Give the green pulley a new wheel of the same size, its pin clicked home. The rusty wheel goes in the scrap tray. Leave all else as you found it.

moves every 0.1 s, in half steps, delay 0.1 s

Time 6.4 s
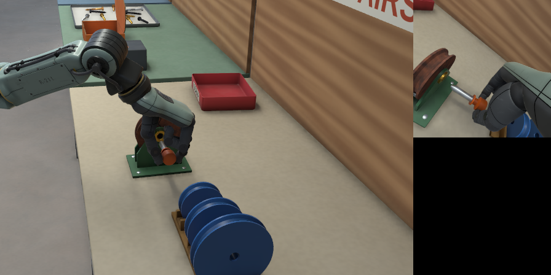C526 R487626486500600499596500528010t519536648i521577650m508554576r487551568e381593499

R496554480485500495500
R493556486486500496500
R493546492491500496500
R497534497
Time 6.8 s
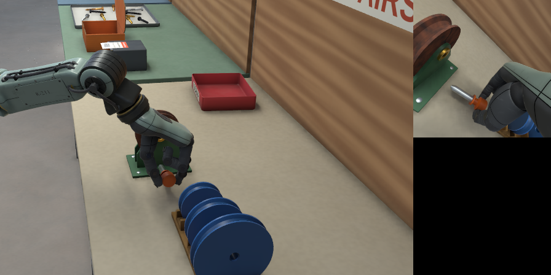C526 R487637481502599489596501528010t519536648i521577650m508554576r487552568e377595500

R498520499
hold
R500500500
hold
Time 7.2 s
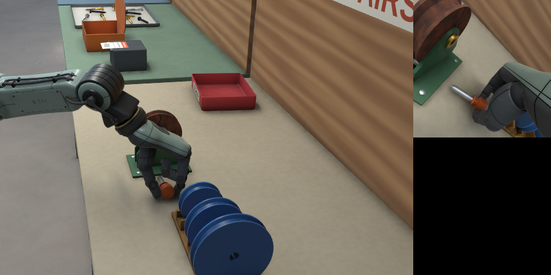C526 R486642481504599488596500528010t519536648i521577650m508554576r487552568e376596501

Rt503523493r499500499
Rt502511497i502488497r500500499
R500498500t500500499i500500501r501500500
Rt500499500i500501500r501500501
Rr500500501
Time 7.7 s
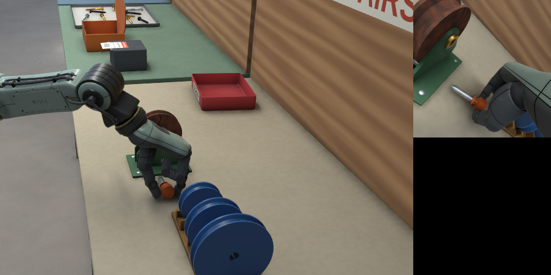C526 R486642481504599488596500528012t519535648i520579651m508554576r487552567e376596501

Ri500500499
Rt500499500i500501500
Rt500495500i499505500m500500501r500499501
Rt501489500i499510500m500499506r500498505
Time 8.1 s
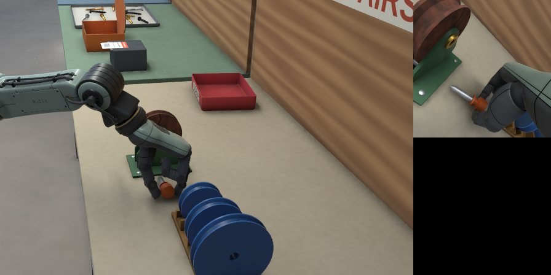C526 R486642481504599488596500528014t519534648i520580650m508554576r487552568e376596501

R500488500t501488500i499511499m500498509r500497508
R499468502t501488501i500511500m500498509r500498508
R498454514504500502500t500489500i500510500m500500507r500499506
R493450530509500504500t500489500i500511500
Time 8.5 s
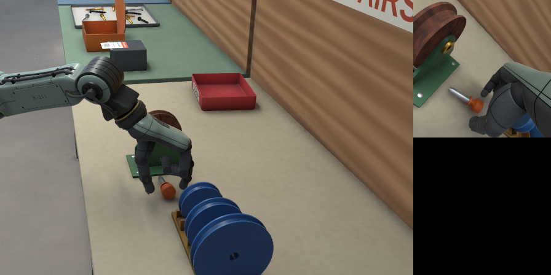C526 R486637482504599488596500528034t520520649i519593650m508551586r487548577e376596501

R490450546514500504500t500489500i500511500m500501503r500500502
R489452559517500506500t500489500i500511500
R486456564521500507500t500489500i500511500
R486454564521500507500t500489500i500511500
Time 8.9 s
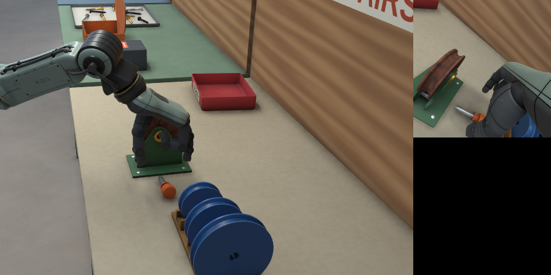C526 R484626493500600499596500528055t520506649i519607650m508552589r487548579e377596502

R486456564521500507500t500489500i500508500
R486456564521500507500t500490500i500507500
R488466560521500507500t500490499i500509499
R488480556520500505500
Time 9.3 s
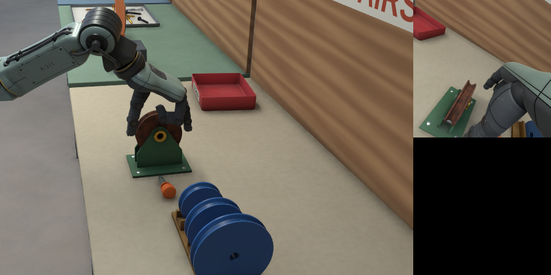C526 R481616508496599514596500528075t519492649i519619650m508552590r487548579e379595504

R491504540514500504500
R495528520
R499538508
R499538502
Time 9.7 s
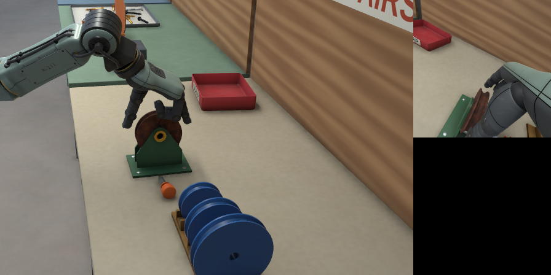C526 R479619515493597522596501528082t520487648i519623649m508552590r487548579e377596505

R500526500
R498512499
hold
R500500500
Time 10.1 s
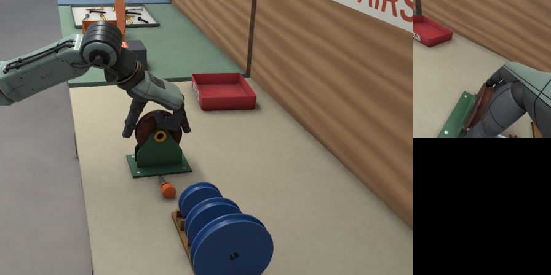C526 R479624516493597522596501528082t520487648i519623649m508552590r487548579e375597506

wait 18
Rt500507501i500497501
Rt500509501i500495501
Rt500508501i500495501
Rt500505500i500496500
Rt500505500i500496500
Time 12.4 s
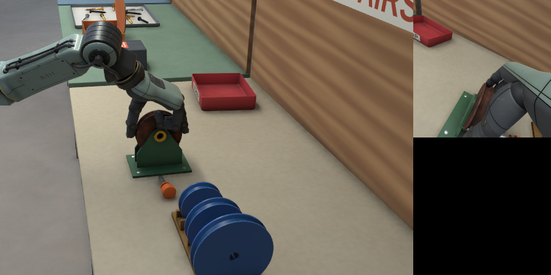C526 R479624516493597522596500528071t520496649i519618650m508552590r487548579e375597506

Ri500496500
Rt500505500i500495500
Rt500507501i500494501m500500499
Rt500517501i501484502m500500497r500500497
Rt500527500i501474501m500499496r500500496
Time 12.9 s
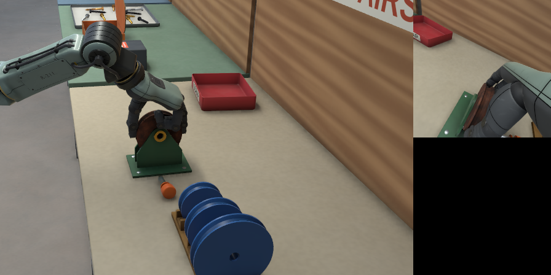C526 R479624516493597522596500528063t520501649i520613650m508552589r487548579e375597506

R500494500t501528500i501474501m500500496
R500472500t501529499i501474500m500500496r500500497
R500450500i501474500m500500496r500500497
R501432498m500500496r500500497
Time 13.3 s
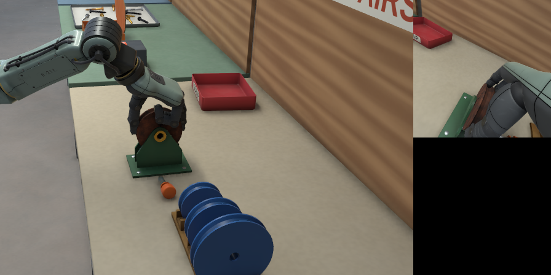C526 R479622516493597522596500528059t520504649i520610651m508552584r487548575e376597506

R500428500i502473500m500500496r500501497
R500428500m500500496r500501497
R500436500
R500448500m500501497r500501497
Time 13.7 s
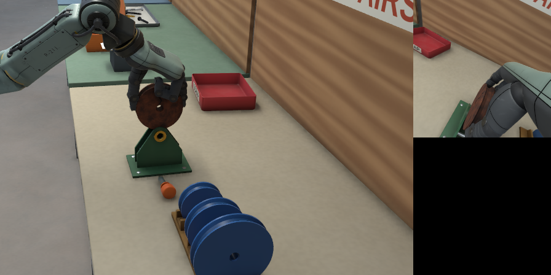C526 R479605516494597522596500528058t520504649i520610651m508552579r487549571e381594505

R500464500
R500480500
Rm500501499r499502499
hold
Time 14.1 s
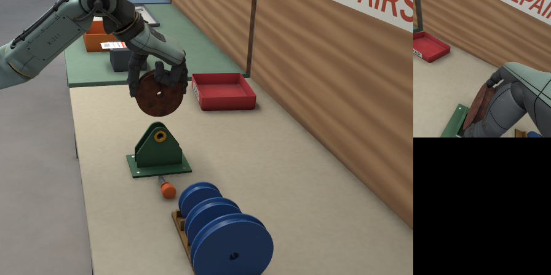C526 R479599516493597522596500528059t520504649i520610651m508554577r487550568e385592504

hold
B502500502
B510500511
R499498502 B522500526
R503502508 B533501539
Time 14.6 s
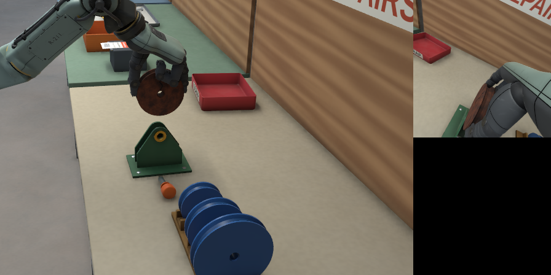C526 R480599518493597522596500529059t519504649i520610651m508554576r486552568e386592506

B539502547
R504500511 B540502548
B536501541
B526501529
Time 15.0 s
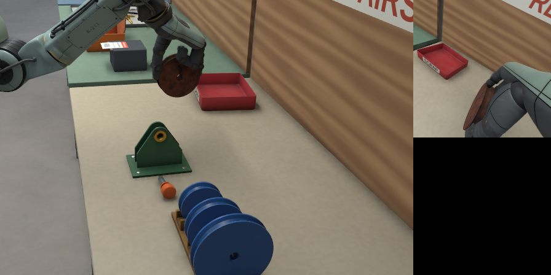C526 R489600553490597521591501542059t519504649i520610651m508554576r486552568e397592526

R494494489 B513500516
hold
hold
hold
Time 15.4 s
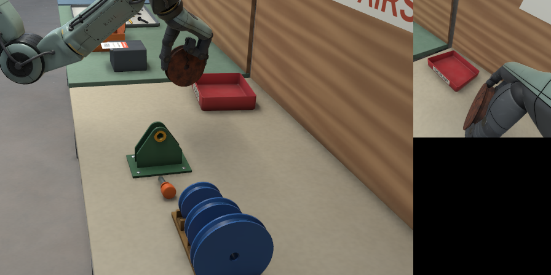C526 R491599567489597520588501547059t519504649i520610651m508554576r486552568e401592536

hold
hold
R505498509499496497500
R506498516496492494500
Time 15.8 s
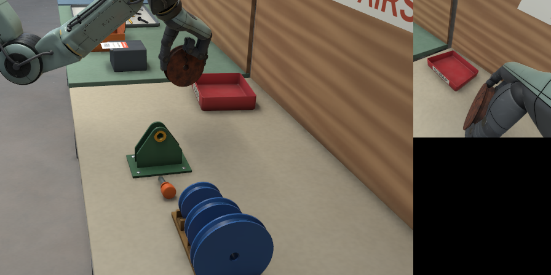C526 R491599566489597520588500547059t519504649i520610651m508554576r486552568e401592535

R511500529492486488500t503527499i501474500
R519504541490482484500
R523504552489478482500
R524504555489476480500
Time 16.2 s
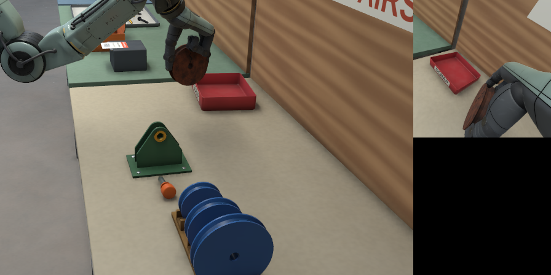C526 R494600572495599514583496555059t520504649i520610651m508554576r486552568e402591538

R524506555489474480500
R524504555488474479500
R524504555488476479500
R523506556488476479500
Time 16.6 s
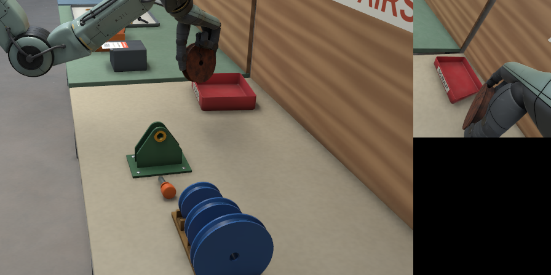C526 R500602584508600505569491571059t521504649i520610651m508554576r486552568e404589544

R523506556488474479500
R524504555488474477500
R524504553490474478500t500527499i501473500
R524506553489474480500
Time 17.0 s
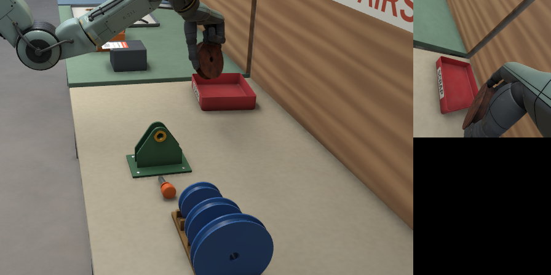C526 R506604596524597498552489584059t521504649i520610651m508554576r486552568e406587550

R524506555488474479500
R524506555488476479500
R523506552488476479500
R523506552488474477500
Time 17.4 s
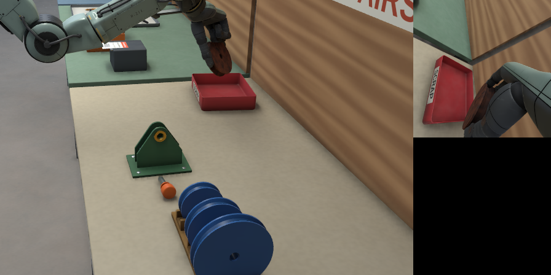C526 R513606608539592495533491594059t521504649i520610651m508554576r486552568e408584555

R524508553490474478500
R523512552489474480500
R521528547489478482500t499527499
R518548539491482485500
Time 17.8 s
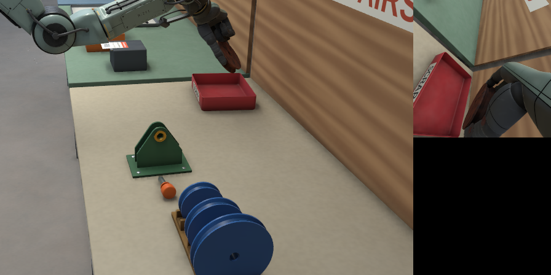C526 R519608620554584496513497599059t521504649i520610651m508554576r486552568e411580560

R510550522496488489500
R502542505
R497524497
hold
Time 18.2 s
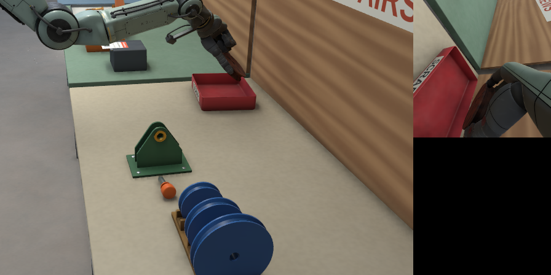C526 R522617626560580497503501600059t521504649i520610651m508554576r486552568e412579563

hold
hold
R497520501t498524499i502477500
R495540502t497518500i501482501
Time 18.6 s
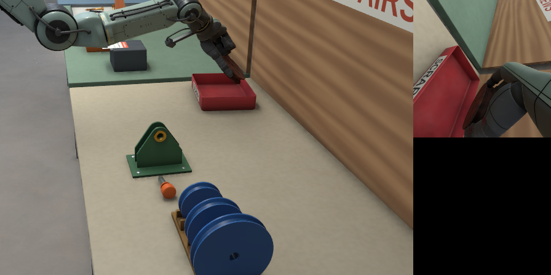C526 R522619625560580498503500600059t521504649i520610651m508554576r486552568e411579562

R492550503t498514500i501486501
R494546504t498511500i500489501
R490540502500498500500t499509500i500491500
R489530500t499508500i500493500
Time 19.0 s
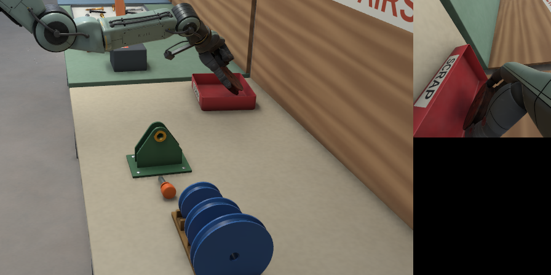C526 R521630626560580498504500600060t520503649i521610651m508554576r486552568e410580562

R489522500t500507500i499494500
R487524499
R489528500t502506501i500495501
R494530499
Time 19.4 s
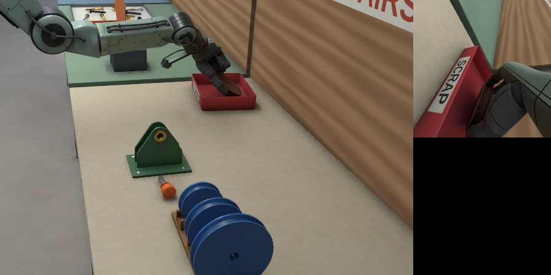C526 R518635626561579498503500600061t518503649i519611650m508554576r486552568e409582562

R496532498t503506501m500499501r500499501
R496530498
R498518499t501507501i501494501
Rm500500501
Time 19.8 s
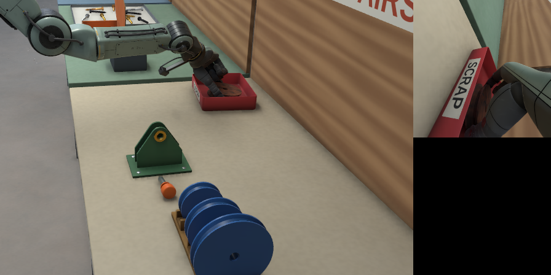C526 R517641626561579498503500600064t520501649i519614650m508553577r486551568e407583562

Rr500500501
Rt499508500m500500501
R500500500t499506500i500495501
Rt500502500i500498500
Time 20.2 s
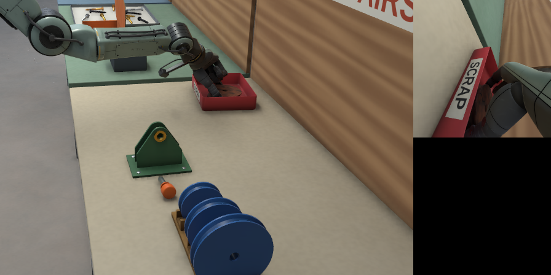C526 R517641626561579498503500600065t520500649i519614650m508553578r486551569e408583562

R500498500t500499500i500501500m500500499r500500499
hold
R500496500t500499500i500501500
Rt500499500
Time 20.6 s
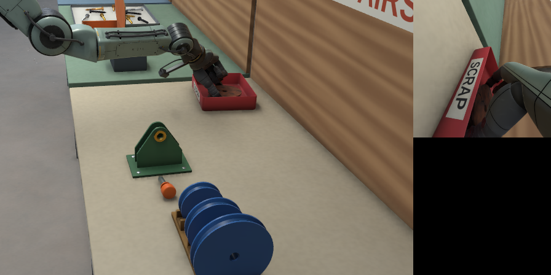C526 R517642626560580498503500600067t520499648i520616650m508553577r486551569e408583562

Rt500497500i500502500
Rt500493500i500504500m500499504r500499503
Rt500490499i500508499m500500507r500499506
Rm500499509r501497508
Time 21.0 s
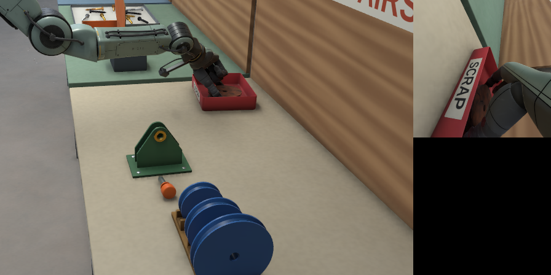C526 R517641626560580498503500600075t520493648i520620649m508553579r486550570e408583562

R498498499m500500507r500499506
R494482499m500500505r500499505
R489460500r500500503
R491436500m500500502
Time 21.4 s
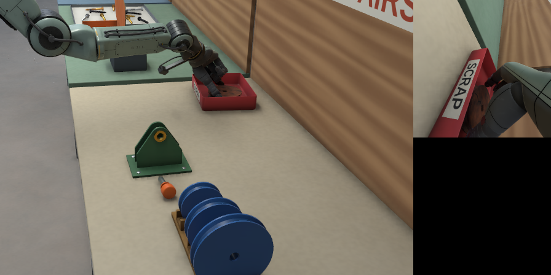C526 R516638626560580498503500600083t520487647i520625648m508552588r486549578e407583561

R497418501
R502410501
R502412501
R502414501
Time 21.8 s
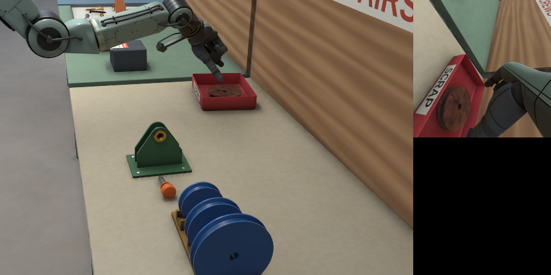C526 R515620626561580498503500600083t520487647i520625648m508552589r486548579e406584561

R500418500
R500438500
R502458501
R502480501
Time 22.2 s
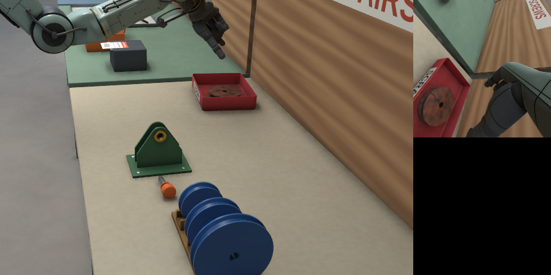C526 R515605626560580498503500600083t520487647i520625648m508552589r486548579e409581563

hold
hold
hold
hold
B500500496
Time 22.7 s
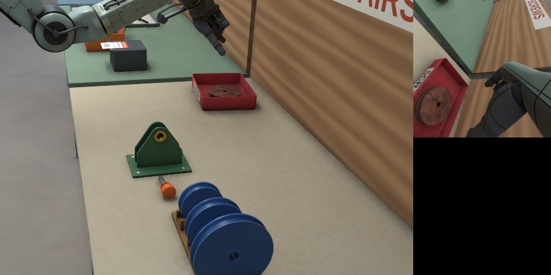C526 R516603626560580498503500600083t520487647i520625648m508552589r486548579e410581563

B501500489
B502500480
R502500496 B502500472
B503500464
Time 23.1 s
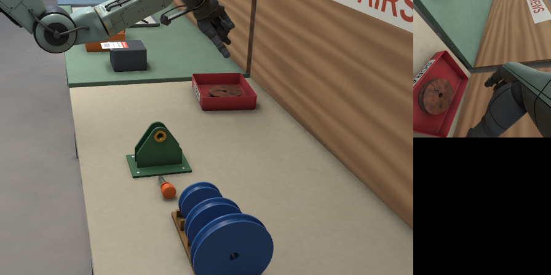C526 R520603619560580495507500600083t520487647i520625648m508552589r486548579e411581561

B504500458
R501500498 B504500453
B504500447
B505500443
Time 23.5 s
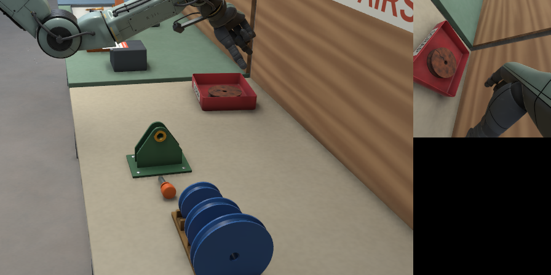C526 R533603593559580487521500598083t520487647i520625648m508552589r486548579e417581552

B506500439
R501500498 B506500437
B505500435
B505500435
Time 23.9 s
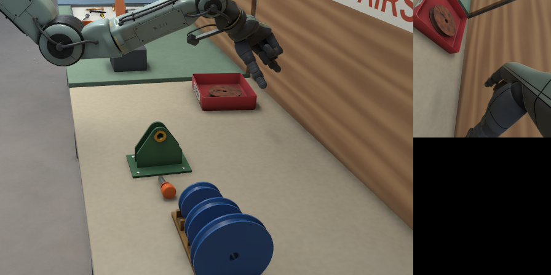C526 R545603561556580478536500593083t520487647i520625648m508552589r486548579e423581538

R498498499 B506500435
B506500437
B505500440
B505500444
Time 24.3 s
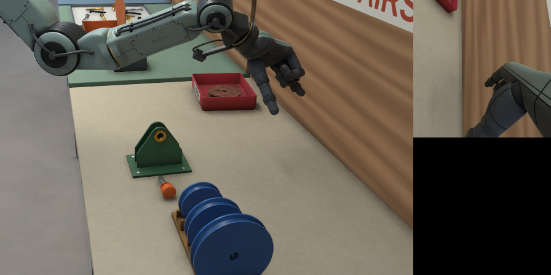C526 R550603515550580466556500583083t520487647i520625648m508552589r486548579e427581521

B504500448
R499498502 B504500453
B504500459
B503500466
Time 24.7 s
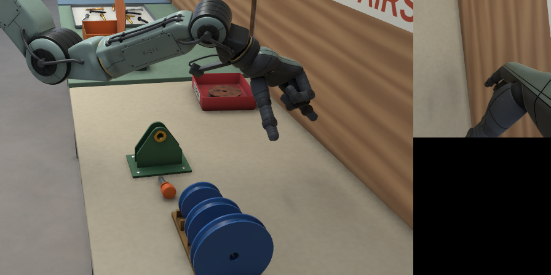C526 R548603483544580459568500573083t520487647i520625648m508552589r486548579e428581508

R501500503 B502500473
B502500482
B501500490
R500500504
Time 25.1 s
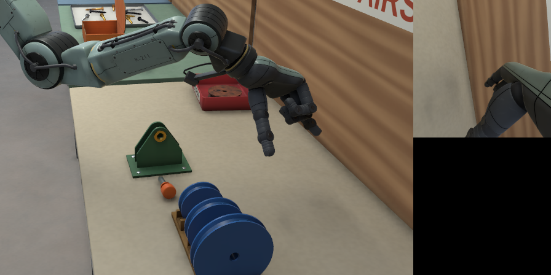C526 R546603468541580456574500568083t520487647i520625648m508552589r486548579e427581501

hold
hold
hold
hold
R492498490505502502500
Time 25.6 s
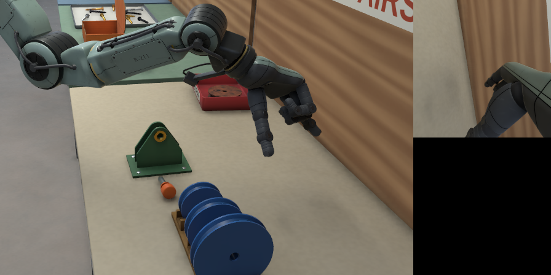C526 R546603468541580455574500568083t520487647i520625648m508552589r486548579e427581501

R480498480513506506500
R469496466522510510500
R459494455527514512500
R455494449531516514500
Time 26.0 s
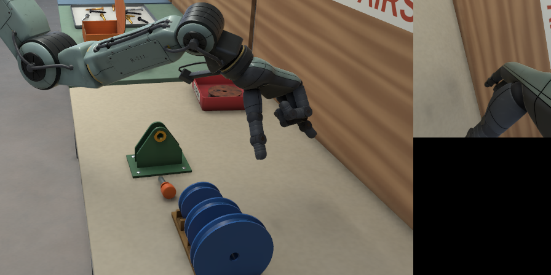C526 R542603465535585461577497564083t520487647i520625648m508552589r486548579e427580497

R453496448531516514500
R453496448531516514500
R453496448533514515500
R452496445533514515500
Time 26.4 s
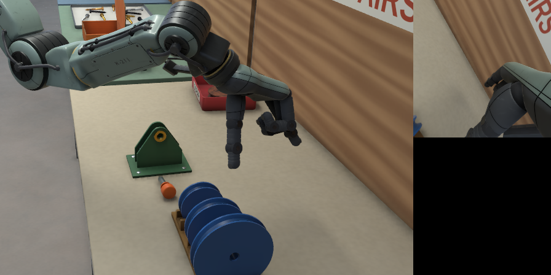C526 R531603454522595479584492553083t520487647i520625648m508552589r486548579e425577488

R452496445531516514500
R453498448531516514500
R453500448531516514500
R453514448530516516500
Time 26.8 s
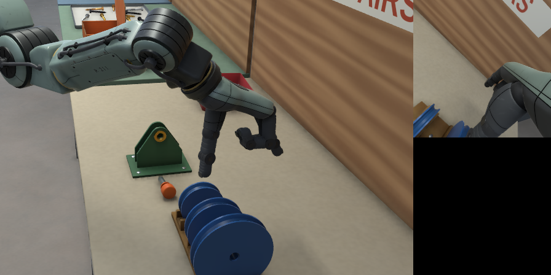C526 R521602444512599499590489542083t520487647i520625648m508552589r486548579e424572477

R458528452528514515500
R472542470518508508500
R487548485507504503500
R496532498
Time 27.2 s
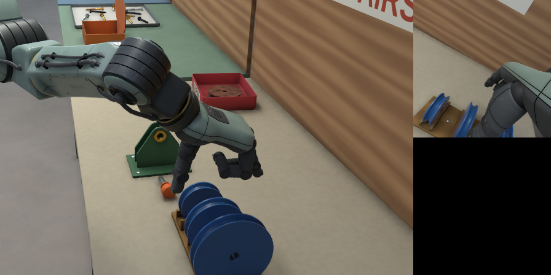C526 R511608434503598521595491529083t520487647i520625648m508552589r486548579e421567468

R499510502
R500500500500500500500
hold
hold
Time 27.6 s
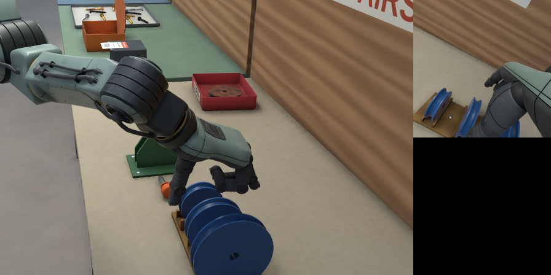C526 R510612434502597523595491529083t520487647i520625648m508552589r486548579e421567468

hold
hold
R502526505i500499500
R503552508
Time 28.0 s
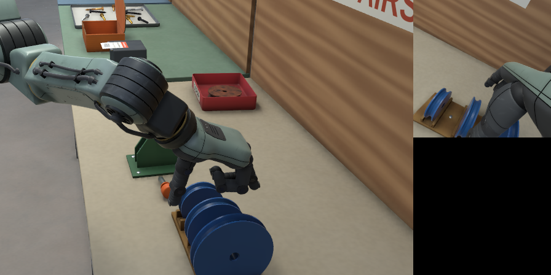C526 R510612434502597523595491528083t520487647i520625648m508552589r486548579e421567468

R501560507
R501552503
R500546500498500499500
R500538500
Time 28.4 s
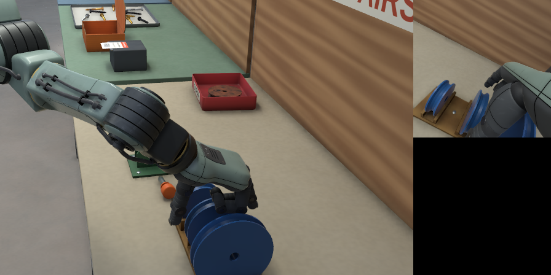C526 R510624435502597523595491529082t520487647i520624648m508552589r486548579e421567469

R499522502
hold
R500500500
hold
